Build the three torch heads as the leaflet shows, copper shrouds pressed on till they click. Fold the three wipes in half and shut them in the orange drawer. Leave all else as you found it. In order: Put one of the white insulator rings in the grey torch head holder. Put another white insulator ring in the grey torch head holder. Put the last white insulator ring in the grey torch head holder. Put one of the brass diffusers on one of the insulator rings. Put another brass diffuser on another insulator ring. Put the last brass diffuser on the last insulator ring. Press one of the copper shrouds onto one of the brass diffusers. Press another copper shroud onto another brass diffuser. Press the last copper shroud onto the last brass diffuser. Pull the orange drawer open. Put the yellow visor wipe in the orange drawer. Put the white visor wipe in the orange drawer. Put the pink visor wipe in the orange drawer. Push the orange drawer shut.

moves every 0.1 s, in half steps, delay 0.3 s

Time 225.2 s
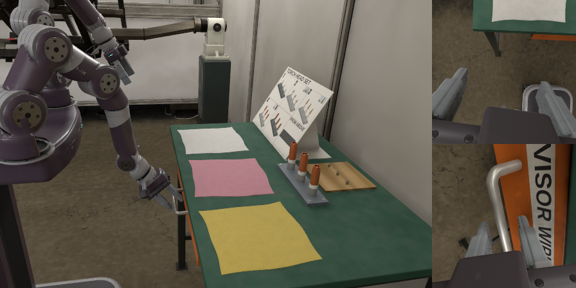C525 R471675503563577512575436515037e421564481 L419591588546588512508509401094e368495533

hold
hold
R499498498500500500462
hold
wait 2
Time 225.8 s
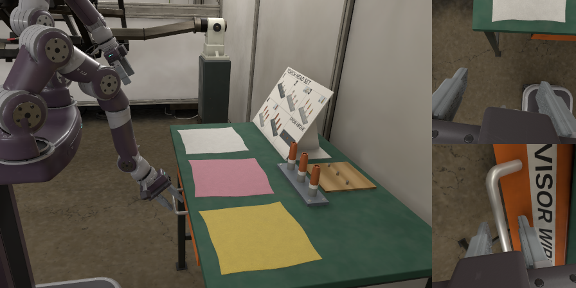C525 R471676503563577512575436515037e422565481 L419591588546588512508509401094e368495533

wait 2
R497498500
R494498499
R489498498
R485498496
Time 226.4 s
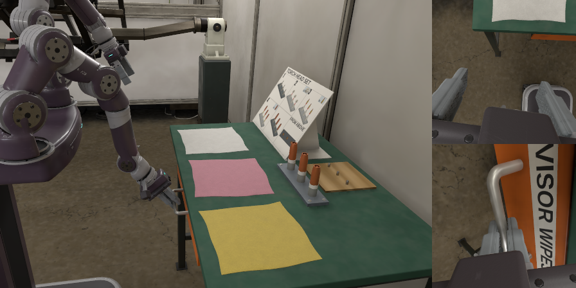C525 R471676503563577512575436516011e422565481 L419591588546588512508509401094e368495533

R480498497503500500500
R477498494
R468498493
R465498492
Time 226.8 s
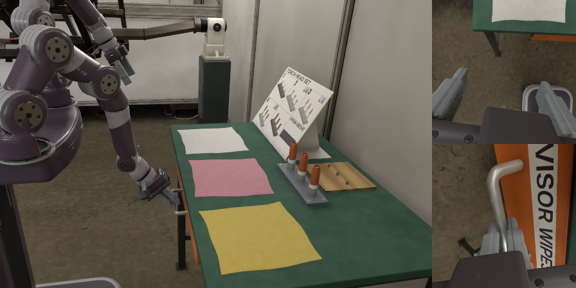C525 R470676502563576512575436516011e421565481 L419591588546588512508509401094e368495533

R463498492
R465498492e488494511
R463498492e489492515
R461498493e484494511
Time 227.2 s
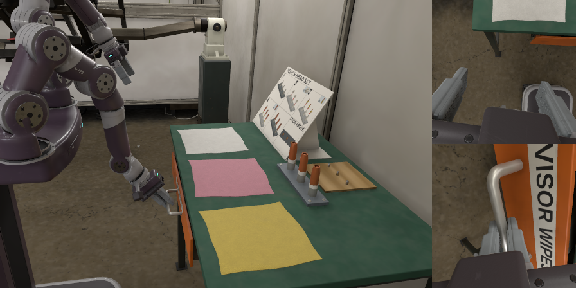C525 R465676501563576513575435516011e419565481 L419591588546588512508509401094e368495533

R460498492e479494508
R460498492e479496508 Le501500502
R463498492e482496513 Le500502500
R465498492e487496516 Le499504498
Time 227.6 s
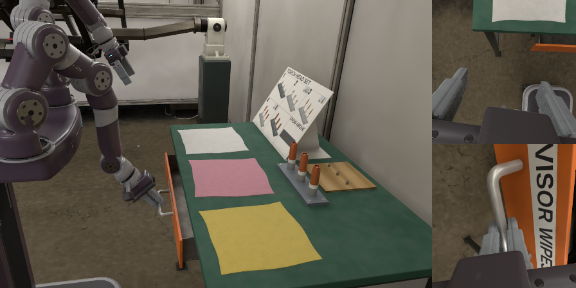C525 R458676500563576513575435516011e415563483 L419591588546588512508509401094e368494534

hold
R492498499
hold
hold
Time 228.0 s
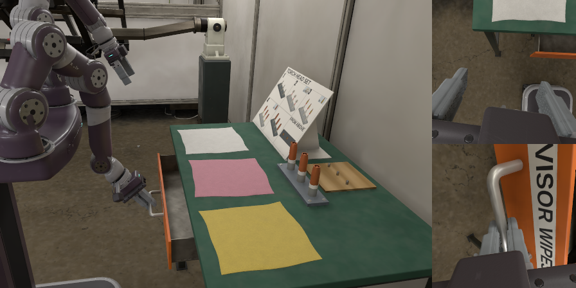C525 R451676498563576513575436516011e412563486 L419591588546588512508509401094e368494534

hold
hold
B498500500
hold
R496498498 B497500500
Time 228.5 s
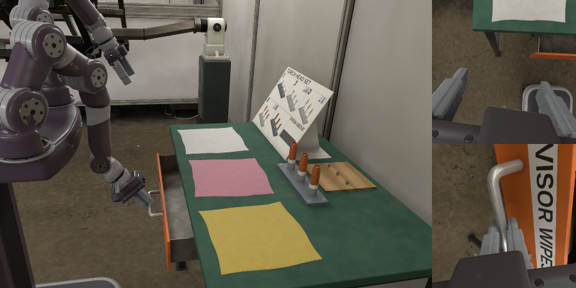C525 R451676498563577513575436516011e411563487 L419591588546588512508509401094e368494534

B496500500
B495500500
B494500500
B493500500
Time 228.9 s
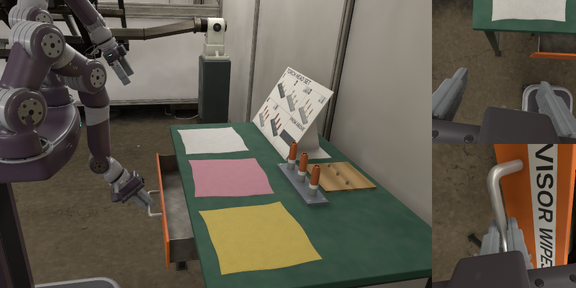C525 R450676498563577513575436516011e411563486 L418591587546588512508509401094e368494534

B493500500
B492500500
B492500500
B491500500
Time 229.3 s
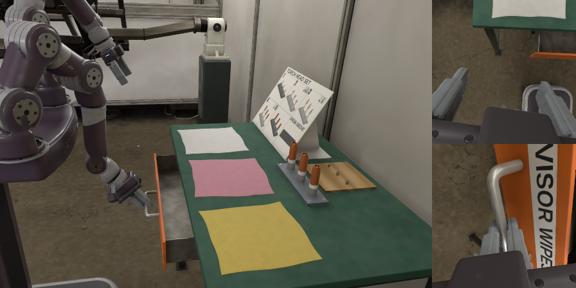C525 R447676498563576513575436516011e408563486 L415591587546588512508509401094e365494533

B490500500
B489500500
B489500500
B488500500
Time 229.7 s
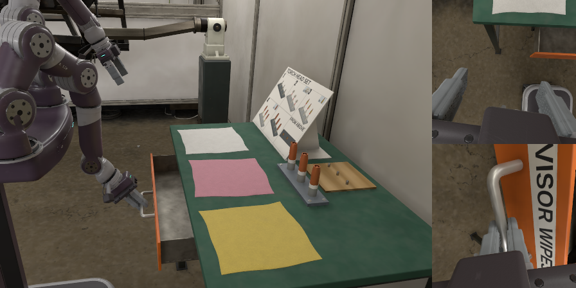C525 R444676497563576513575436516011e405563485 L412591586546588512508509401094e362494533

B487500500
B487500500
B487500500
B486500500
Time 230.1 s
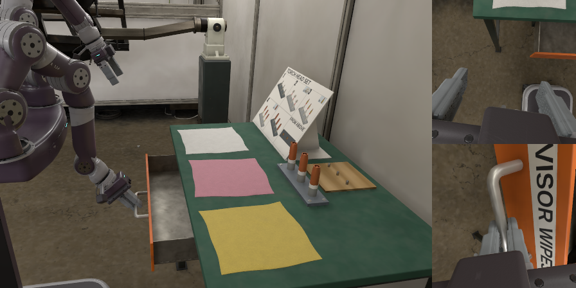C525 R439676496563576513575436516011e400563484 L407591585546588512508509401094e357494532

B485500500
B485500500
B484500500
B484499500
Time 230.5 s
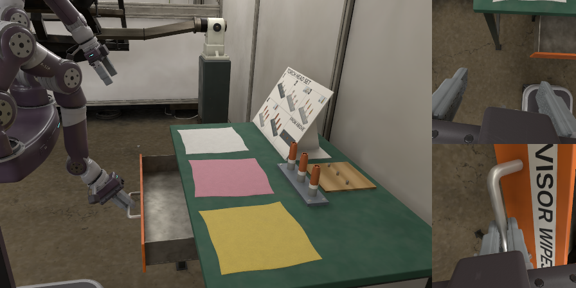C525 R433676495563576513575436516011e395563483 L401591584546588512508509401094e351494531

B483499500
B483500500
B483500500
B483500500
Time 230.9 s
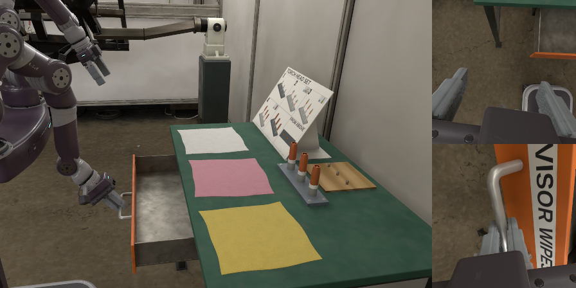C525 R428676494563576513575436516011e388563482 L396591583546588512508509401094e345494529

B483500500
B482500500
B482500500
B482500500
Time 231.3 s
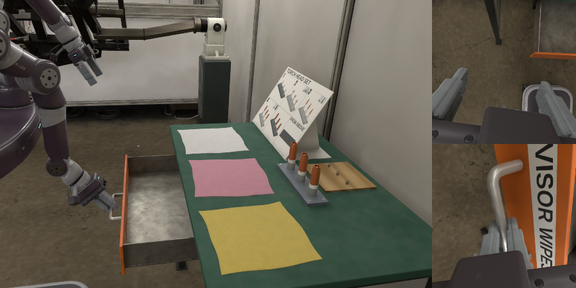C525 R420676492563576513575436516011e381563480 L388591581546588512508509401094e338494528

B482500500
B482500500
B482500500
B482500500
